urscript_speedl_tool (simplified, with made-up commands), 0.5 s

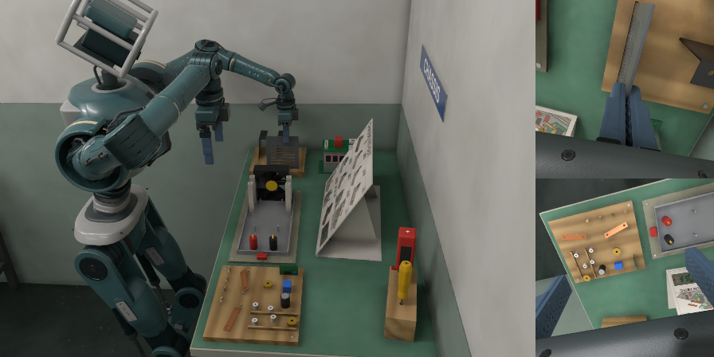R -158 596 1160, 0 100 0, 12 0 99, 110. L 31 865 1731, 0 100 -4, 11 4 99, 2. Base. Camera 995, -2 51 86, 100 4 0

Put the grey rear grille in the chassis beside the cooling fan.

right: speedl(in_tool([0.000, 0.000, 0.000, 0.00, 0.00, 0.00]), a=5)
right: rq_move(0)
left: speedl(in_tool([0.012, -0.113, -0.112, -0.03, 0.01, 0.00]), a=5)
left: rq_move(255)
set_base([0.000, 0.000, 0.000])
